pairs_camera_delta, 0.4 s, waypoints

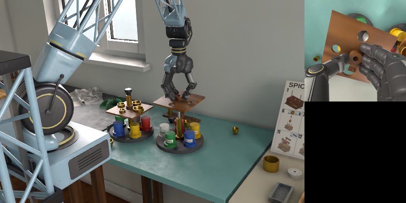R 114 -33 1404, 5 91 42, -93 -11 35, 26, tips 0 -25 176, 30 19 178, 0 25 180, -30 21 178. Camera 713, -5 -93 -36

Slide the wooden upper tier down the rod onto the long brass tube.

position x=-1 y=-1 z=+0 rotation rx=-2.9 ry=-0.1 rz=+0.4 grip=-15 thumb thumb_x=+0 thumb_y=+2 thumb_z=-1 index index_x=+0 index_y=+0 index_z=+0 middle middle_x=+0 middle_y=-5 middle_z=-1 ring ring_x=+0 ring_y=+0 ring_z=+0
